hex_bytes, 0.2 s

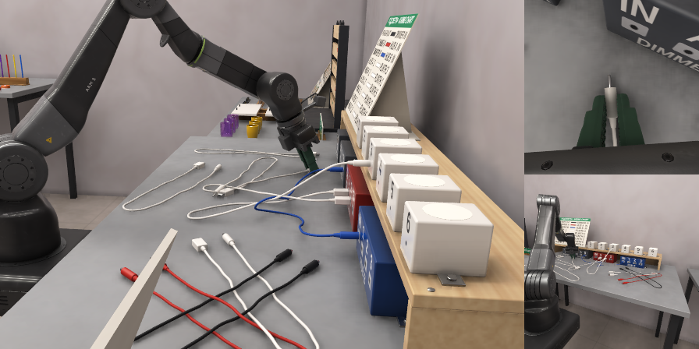R 129 345 1241, 41 89 19, 44 0 -90, 11. Base. Camera 362, 0 28 96, 100 -1 0

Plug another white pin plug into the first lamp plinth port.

8377FC769800800800ED3800800800
